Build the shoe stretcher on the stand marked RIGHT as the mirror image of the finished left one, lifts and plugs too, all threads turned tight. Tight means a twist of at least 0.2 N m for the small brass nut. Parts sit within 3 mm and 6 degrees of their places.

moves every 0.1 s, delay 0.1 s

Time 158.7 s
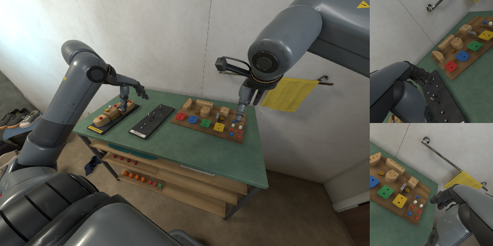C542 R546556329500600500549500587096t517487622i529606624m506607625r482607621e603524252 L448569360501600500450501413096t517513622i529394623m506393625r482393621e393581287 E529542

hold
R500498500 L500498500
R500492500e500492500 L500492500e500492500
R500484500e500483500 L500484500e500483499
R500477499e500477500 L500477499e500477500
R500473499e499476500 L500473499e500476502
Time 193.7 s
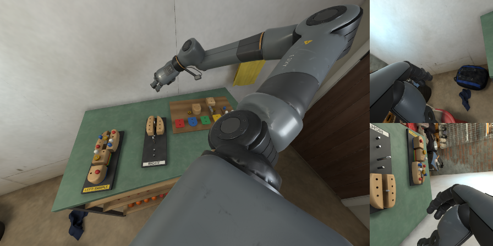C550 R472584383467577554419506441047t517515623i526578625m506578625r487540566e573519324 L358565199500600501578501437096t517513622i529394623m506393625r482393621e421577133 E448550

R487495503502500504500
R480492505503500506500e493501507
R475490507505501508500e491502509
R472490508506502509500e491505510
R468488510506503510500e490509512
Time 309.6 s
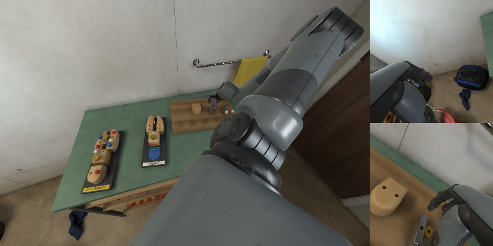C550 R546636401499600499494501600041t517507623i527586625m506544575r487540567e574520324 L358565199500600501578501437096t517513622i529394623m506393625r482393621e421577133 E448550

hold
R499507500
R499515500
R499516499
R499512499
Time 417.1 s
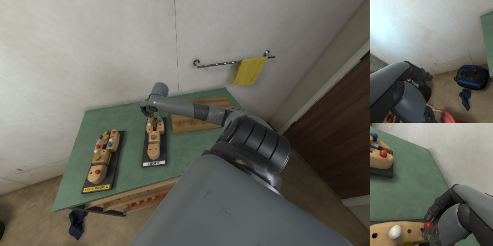C550 R446632377499600499414499551010t517533623i525559624m506560625r486542556e550592330 L358565199500600501578501437096t517513622i529394623m506393625r482393621e421577133 E448550

R500500500
hold
R500502500500500499500
R500504499499500498500
R500505499
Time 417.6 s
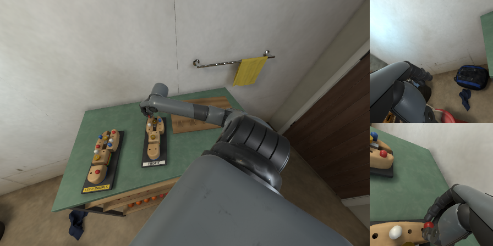C550 R446633377500600499414500551010t517533623i525559624m506560625r486542556e549592330 L358565199500600501578501437096t517513622i529394623m506393625r482393621e421577133 E448550

R500506500
R500506500
R501506500
R501506500
R500505500
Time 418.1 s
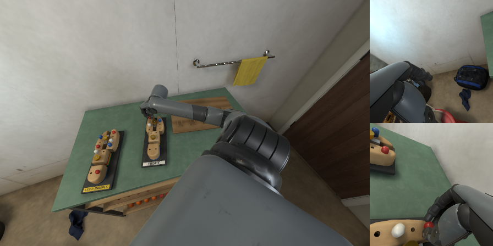C550 R446636377500600499414501551010t517533623i525559624m506560625r486542556e549593329 L358565199500600501578501437096t517513622i529394623m506393625r482393621e421577133 E448550

hold
R500502500
hold
R500500500
hold
hold
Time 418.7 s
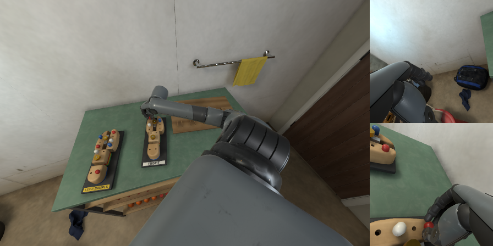C550 R446636377500600499414501551010t516533623i525559624m506560625r486542556e549593329 L358565199500600501578501437096t517513622i529394623m506393625r482393621e421577133 E448550

hold
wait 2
Rt501509498
Rt500504499i500498499m500498499
Rt500499500i500501500m500501500
hold
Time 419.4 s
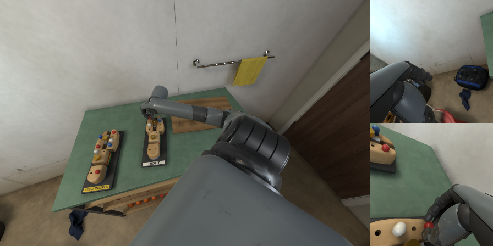C550 R446636377500600499414501551011t516532624i525560624m506560625r486542556e549593329 L358565199500600501578501437096t517513622i529394623m506393625r482393621e421577133 E448550

Rt500498500i500502500m500502500
Rt500498500i500502500m500502500
Rt500496500i500505500m500505500
Rt500495500i500503500m500505500
Rm500503500
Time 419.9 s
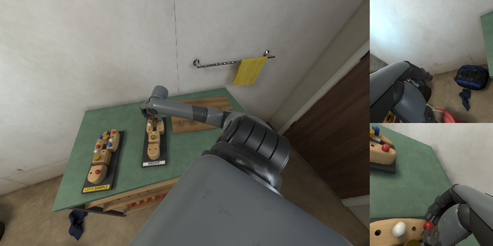C550 R446636377500600499414501551020t516528624i525564624m506565625r486542556e549593329 L358565199500600501578501437096t517513622i529394623m506393625r482393621e421577133 E448550

hold
Rt500500499
R500494500t500501500
R501486500
R512479502i500501500m500501500r500499503
R527476505r500499505
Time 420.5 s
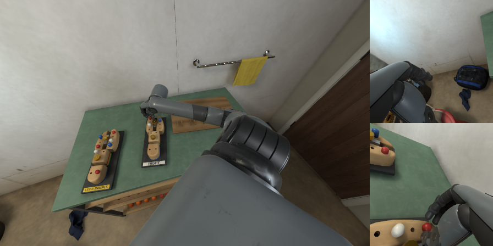C550 R446632377500600499414501551022t516527623i525565624m506566625r486542556e551591330 L358565199500600501578501437096t517513622i529394623m506393625r482393621e421577133 E448550

R545479507r500499505
R558485509500501500500r500499506
R564490510i500501500r500499505
R565493511r500499504
R566495511e540486473
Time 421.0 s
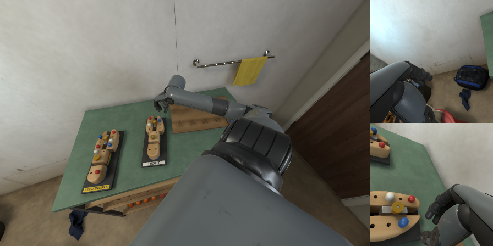C550 R473624381500600500415500552022t516527624i525566624m506567625r487540565e574581322 L358565199500600501578501437096t517513622i529394623m506393625r482393621e421577133 E448550

R566497511r500500501
R566499511500501500500
R566499512
R567500512499501499500
R567502511499501499500
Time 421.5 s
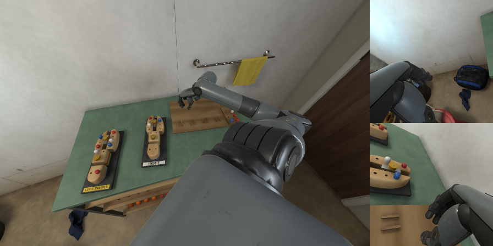C550 R508622387499600500415499553023t516527624i525566624m506567625r487540566e589577306 L358565199500600501578501437096t517513622i529394623m506393625r482393621e421577133 E448550

R567503511
R566504511500501500500
R566505511
R566506511
R566507511500501499500
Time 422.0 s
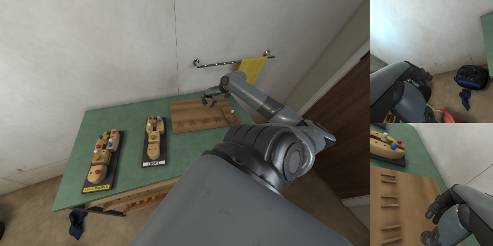C550 R544624392499600500416499554023t516527624i525566624m506567625r487540566e594576296 L358565199500600501578501437096t517513622i529394623m506393625r482393621e421577133 E448550

R565509511
R562513510500501500500
R558516510
R544519507
R528520505
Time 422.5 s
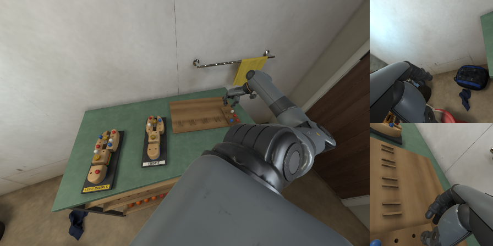C550 R577631397498600501417498555023t516527624i525566624m506567625r487540566e592577299 L358565199500600501578501437096t517513622i529394623m506393625r482393621e421577133 E448550

R513514502
hold
hold
hold
R500511500499501499500
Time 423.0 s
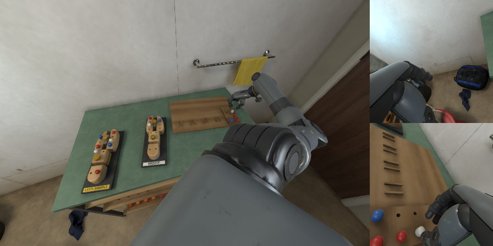C550 R582635398499600501416499555023t516527624i525566624m506567625r487540566e591578300 L358565199500600501578501437096t517513622i529394623m506393625r482393621e421577133 E448550

R501521501
R500521501
R500516500
R500508500
hold
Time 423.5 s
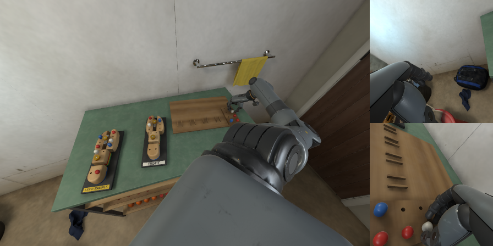C550 R582644398500600499417500556023t516527624i525566624m506567625r487540566e589581302 L358565199500600501578501437096t517513622i529394623m506393625r482393621e421577133 E448550

R500500500
hold
Rt500503500i500498500m500497500
Rt500505500i500496500m500495500
Rm500495500
Rt500505500i500496500m500495500
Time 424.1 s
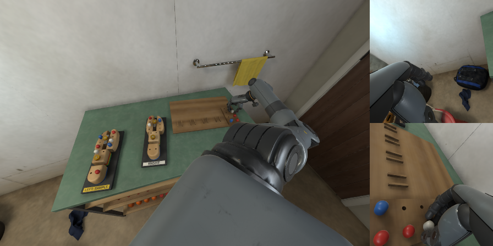C550 R582644398500600500417500556017t516530624i525564624m506563625r487540566e589581302 L358565199500600501578501437096t517513622i529394623m506393625r482393621e421577133 E448550

Rt500505500i500496500m500495500
Rt500503500i500496500m500495500
Rt501502499i500501500m500499499
Rt501506498i500499499m500498498
Rt501510497i500497499m500496498r500500497
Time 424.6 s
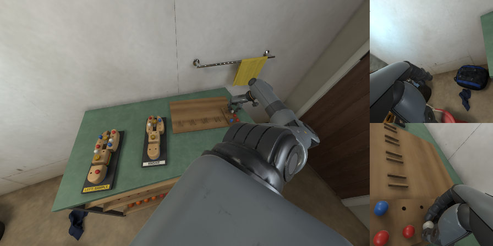C550 R582644398500600500417500556012t517533624i525562624m506560625r487540566e589581302 L358565199500600501578501437096t517513622i529394623m506393625r482393621e421577133 E448550

Rt501512497i500495499m500495498
R500499500t501511497r500500497
R500491500r500500497
R498482499i500495498m500494498r500500497e507491496
R488474495500499500500t500509497r500500497e510489490
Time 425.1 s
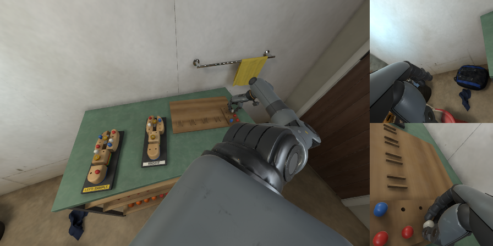C550 R582640397500600500417500556010t517534623i525561625m506560625r487540561e590579301 L358565199500600501578501437096t517513622i529394623m506393625r482393621e421577133 E448550

R475470489500498500500e511491485
R460473482500496500500r500501497e511494481
R449478478500495501500
R444484476500494501500
R443488476499494500500t501510497r500501499
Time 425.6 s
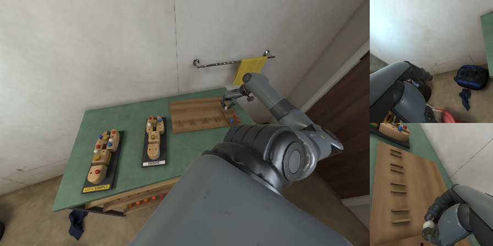C550 R560627389500600500413500550010t516534623i525561624m506560625r487541558e595577292 L358565199500600501578501437096t517513622i529394623m506393625r482393621e421577133 E448550

R443491475499493500500
R443492475500493501500e501498498
R442494475500493501500
R442495475500492501500r500501499
R441496475500492501500
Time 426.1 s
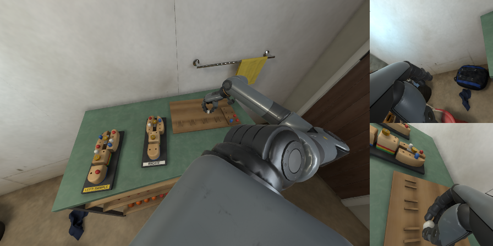C550 R529624376500600500407500538010t516534623i525561624m506560625r487542557e595577291 L358565199500600501578501437096t517513622i529394623m506393625r482393621e421577133 E448550

R442497476500493501500
R442498476499493500500
R442499475500493500500
R442499475500493501500e488499527
R443500475500493501500e484500530
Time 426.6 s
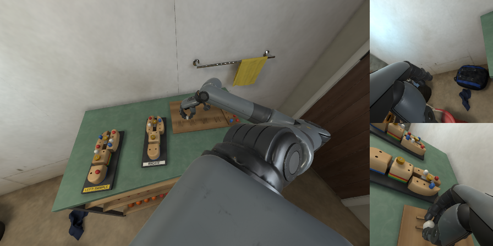C550 R498623362500600499403500525010t516534623i525561624m506560625r486543556e591577303 L358565199500600501578501437096t517513622i529394623m506393625r482393621e421577133 E448550

R442502475500493501500
R442503475500494501500
R444504476500495501500
R449506478500495501500
R460508483500496501500
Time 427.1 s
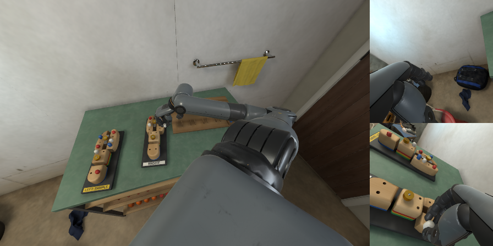C550 R468624350500600499401500514010t516534623i525561624m506560625r486543556e577580320 L358565199500600501578501437096t517513622i529394623m506393625r482393621e421577133 E448550

R473509489
R487506494500499501500
hold
hold
hold
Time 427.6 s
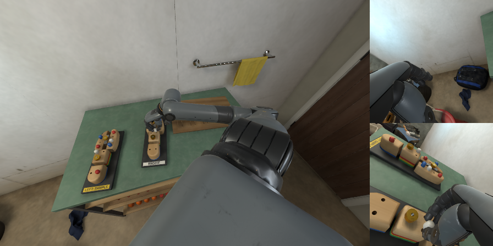C550 R460627347500600499401500512010t516534623i525561624m506560625r486543556e571583323 L358565199500600501578501437096t517513622i529394623m506393625r482393621e421577133 E448550

R500501501
R500503501
R500504501
R501504501
R501504501
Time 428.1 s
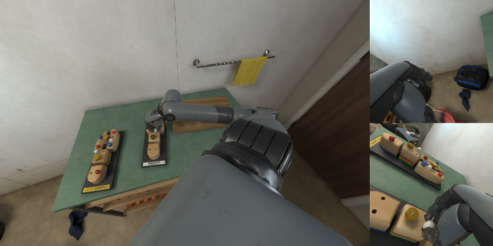C550 R460628347499600499401500512010t516534623i525561624m506560625r486543556e571584323 L358565199500600501578501437096t517513622i529394623m506393625r482393621e421577133 E448550

R500505500
R500505500
R500505500
R500505500
R500505500
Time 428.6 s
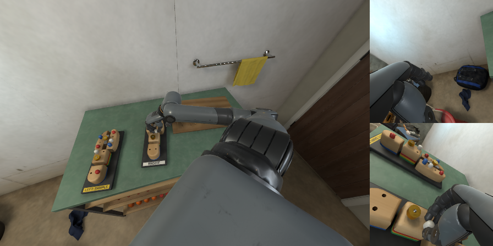C550 R460631347499600499401500512010t516534623i525561624m506560625r486543556e571584322 L358565199500600501578501437096t517513622i529394623m506393625r482393621e421577133 E448550

R500504500
hold
R500501500
hold
hold
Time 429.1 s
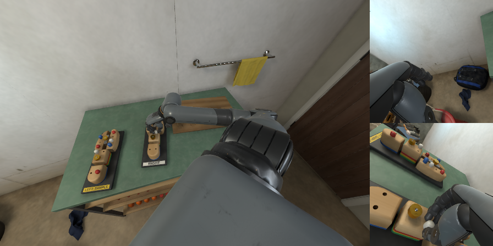C550 R460632347499600499401499512010t516534623i525561624m506559625r486543556e571585322 L358565199500600501578501437096t517513622i529394623m506393625r482393621e421577133 E448550

Rt501505499i500498500m500497499
Rt500501500i500500501m500499500
Rt500499500i500501500m500501500
Rt500499500i500502500m500502500
Rt500498500i500503500m500503500
Rt500498500i500503500m500504500
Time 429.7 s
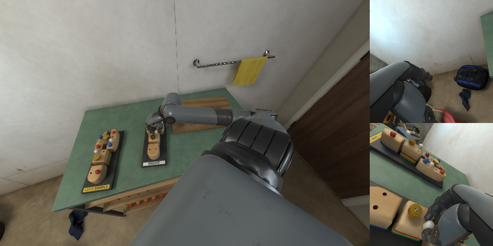C550 R460632347499600499401499512013t516532624i525562624m506560625r486543556e571585322 L358565199500600501578501437096t517513622i529394623m506393625r482393621e421577133 E448550

Rt500496499i500505499m500505500
Rt500497500i501505500m500505501
Rt500498500i500505500m500504501
Ri500500501
R500496500i500498500m500503501
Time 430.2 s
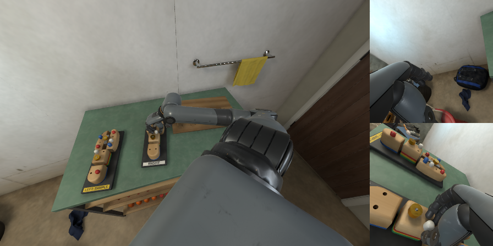C550 R460632347499600499401499512022t516528624i525568624m506565624r486543556e571585322 L358565199500600501578501437096t517513622i529394623m506393625r482393621e421577133 E448550

R500489500
R506481502i500498500m500501500r500499503
R517473504i500500501m500500499r500499505
R533474508m500499499r500499505e525481489
R549481513i500501500r500499506e533483476
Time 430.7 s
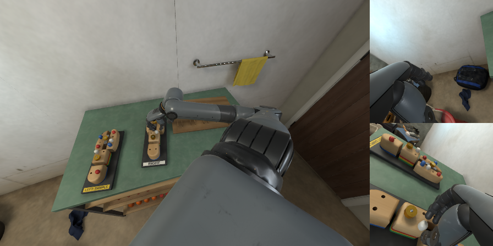C550 R466623348499600499401499512022t516528624i525566625m506567625r487542560e578579320 L358565199500600501578501437096t517513622i529394623m506393625r482393621e421577133 E448550

R559488516499499499500r500499505e535488467
R563492517r500499504
R564495518500499499500
R565498518500499499500r500500501
R564500517499499499500r500500501
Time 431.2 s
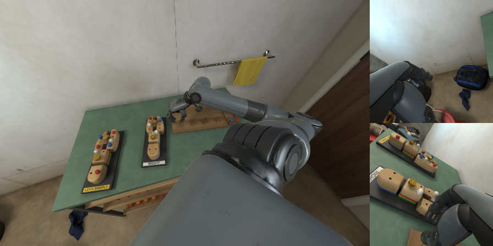C550 R497618357499600500401499511022t516528624i525566625m506566624r487540566e593575300 L358565199500600501578501437096t517513622i529394623m506393625r482393621e421577133 E448550

R564501517499499499500
R565503518499499499500
R565505518499499499500
R565506518
R564508518500499499500
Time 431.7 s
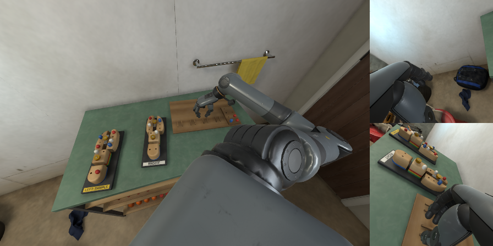C550 R531619365500600499400500509022t516528624i525566625m506566624r487540567e597575288 L358565199500600501578501437096t517513622i529394623m506393625r482393621e421577133 E448550

R564511517500498499500
R563514517
R561518516
R556523515499500499500e498498512
R544526512
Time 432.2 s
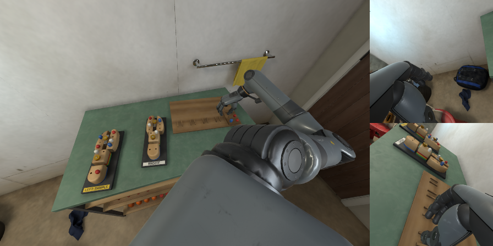C550 R565626374500600499400500507022t516528624i525566625m506566624r487540567e596575290 L358565199500600501578501437096t517513622i529394623m506393625r482393621e421577133 E448550

R527526508500499499500
R513520504
R504509501
hold
R500500499
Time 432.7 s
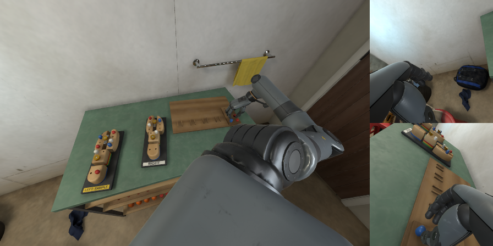C550 R575635376500600498400500506022t516528624i525566625m506566624r487540567e595577292 L358565199500600501578501437096t517513622i529394623m506393625r482393621e421577133 E448550

hold
R500506500
R500515500501500501500
R500520500
R500518500
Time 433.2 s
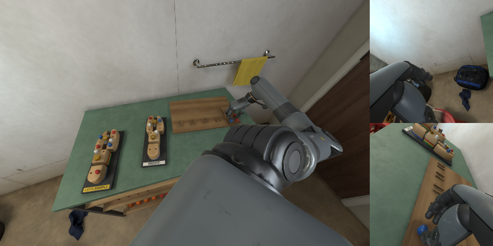C550 R575640376499600499400499507022t516528624i525566625m506566624r487540567e594579292 L358565199500600501578501437096t517513622i529394623m506393625r482393621e421577133 E448550

R500512500
hold
R500501499
hold
hold
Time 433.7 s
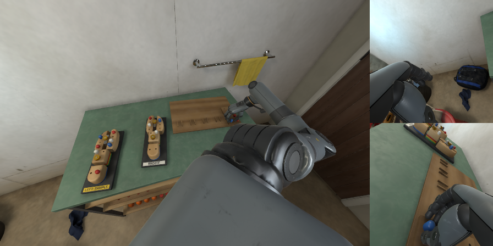C550 R575644376499600499400500506022t516528624i525566625m506566624r487540567e593580293 L358565199500600501578501437096t517513622i529394623m506393625r482393621e421577133 E448550

Rt501505500i500495500m500496500
hold
Rt500505500i500495500m500496500
Rt500504500i500495500m500495500
Rt500502500i500495500
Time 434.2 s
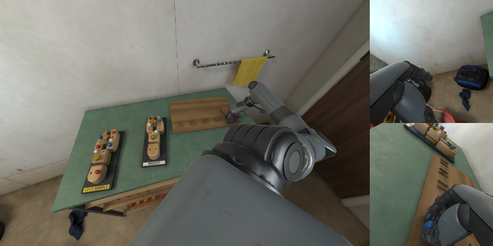C550 R575644376499600500400500506013t517532624i525561625m506562625r487540567e593580293 L358565199500600501578501437096t517513622i529394623m506393625r482393621e421577133 E448550

Ri500499500m500500499
Rt501506498i500498499m500499499r500500499
Rt501510496i500497498m500498498r500500497
Rt501511496i500495498m500496498
Rt500506499i500496499m500497499r500500497
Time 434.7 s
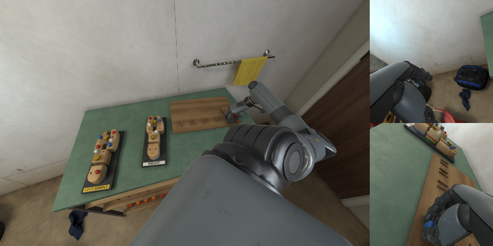C550 R575644376500600499400500506010t517534623i525560625m506562624r487540564e593580293 L358565199500600501578501437096t517513622i529394623m506393625r482393621e421577133 E448550

R500495500r500500497
R500485500r500500497
R491477499t501506498r500500497
R474473496
R456475492r500501497e506493491
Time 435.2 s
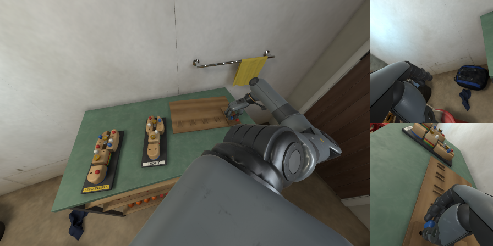C550 R570635376500600500400500506011t516534623i525560625m506562624r487540560e595578291 L358565199500600501578501437096t517513622i529394623m506393625r482393621e421577133 E448550

R443480490
R437486489500499500500
R435490489500499501500t501508498m500496499r500501498
R435493489500499501500
R435494489t501507498r500501499
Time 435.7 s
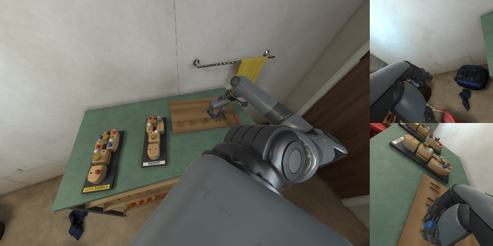C550 R537628370500600500400500505010t517534623i525560625m506561624r487542557e595578291 L358565199500600501578501437096t517513622i529394623m506393625r482393621e421577133 E448550

R434495489500499501500t501508498i500496498m500496498
R434496489t501509497i500495498e491501522
R434497488
R434498488500499501500
R434499489
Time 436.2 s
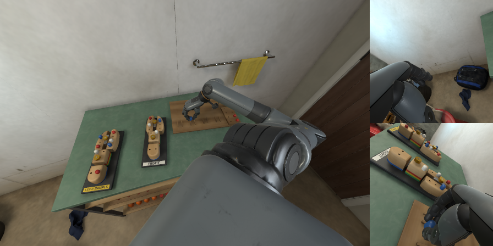C550 R502626365500600499400500504010t517534623i525560624m506561624r486543557e589579304 L358565199500600501578501437096t517513622i529394623m506393625r482393621e421577133 E448550

R434500489501499501500
R434501489
R434502489
R435504490500499501500
R438506491
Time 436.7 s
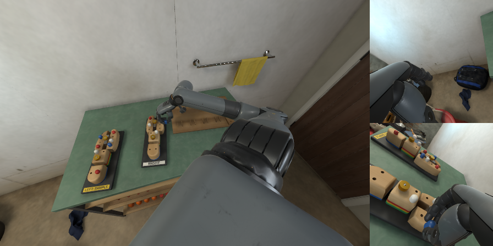C550 R466627359500600499400500502010t517534623i525560624m506561624r486543557e571583323 L358565199500600501578501437096t517513622i529394623m506393625r482393621e421577133 E448550

R447508492
R461510494
R477509496
R491505498
hold
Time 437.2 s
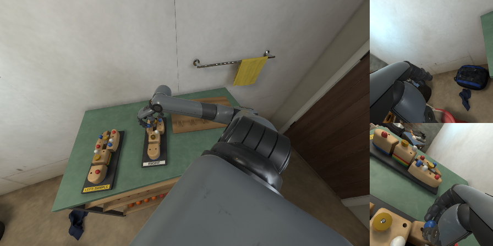C550 R448631356499600499400499502010t517534623i525560624m506561624r486543557e557589329 L358565199500600501578501437096t517513622i529394623m506393625r482393621e421577133 E448550

hold
hold
hold
hold
R499502500
R499504500
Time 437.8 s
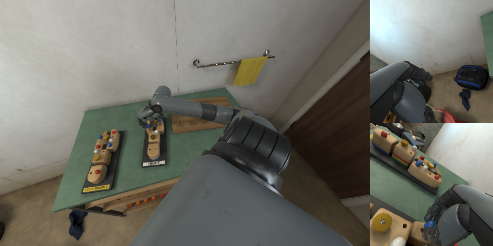C550 R448631356499600499400499502010t517534623i525560624m506561624r486543557e557589328 L358565199500600501578501437096t517513622i529394623m506393625r482393621e421577133 E448550

R500505500
R500505500
R500505500
R500505500
R500505500
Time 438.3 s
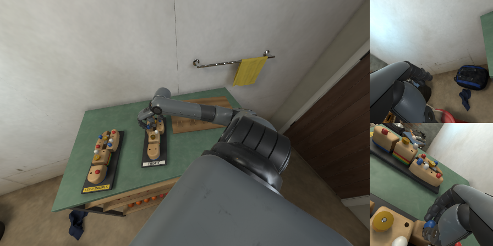C550 R448634356499600499400499502010t517534623i525560624m506561624r486543557e557590328 L358565199500600501578501437096t517513622i529394623m506393625r482393621e421577133 E448550

R500505500
R500505500
R500505500
hold
hold
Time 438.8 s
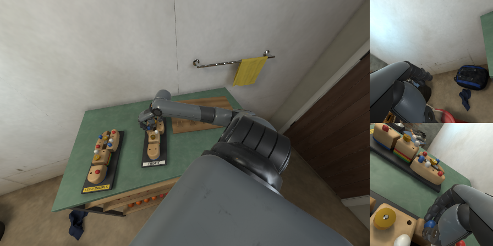C550 R448636356499600499400499502010t517534623i525560624m506561624r486543557e556591327 L358565199500600501578501437096t517513622i529394623m506393625r482393621e421577133 E448550

hold
Rt501504499i500498499m500498499
Rt500500501i500499500m500499500
Rt500499500i500501500m500501500
Rt500499500i500502500m500502500
Rt500498499i500503500m500503500
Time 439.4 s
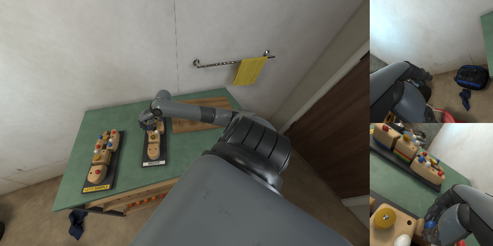C550 R448636356499600499400499502013t517532623i525561624m506562624r486543557e556591327 L358565199500600501578501437096t517513622i529394623m506393625r482393621e421577133 E448550

Rt500497500i500503500m500503500
Rt500497500
Ri500503500r500499502
R500496500i500502500
R500488500t500499500r500499505
R506479502t500499500i500501500m500501500r500499505
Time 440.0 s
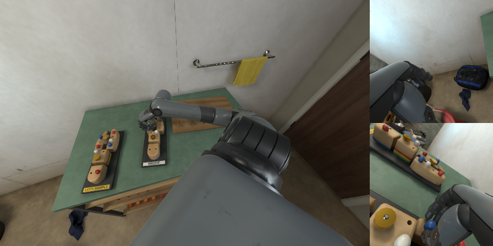C550 R448635356499600499400499502020t517529623i525565624m506565624r487542558e557590328 L358565199500600501578501437096t517513622i529394623m506393625r482393621e421577133 E448550

R517472504r500499506
R534475508500501499500r500499505
R551484512500502499500e539484485
R563492515500503500500
R566495517500503500500r500500501
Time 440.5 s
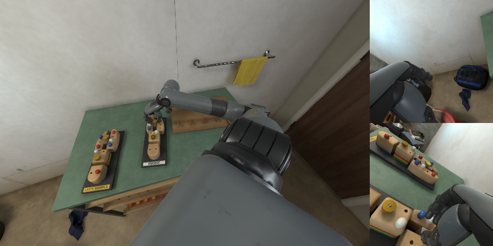C550 R465624360499600499400499504021t516528623i525566624m506566624r487540566e573582322 L358565199500600501578501437096t517513622i529394623m506393625r482393621e421577133 E448550

R567497517500503499500
R566499517499504499500t500499500
R567500517499504499500
R567501517500504499500
R567501517500504499500
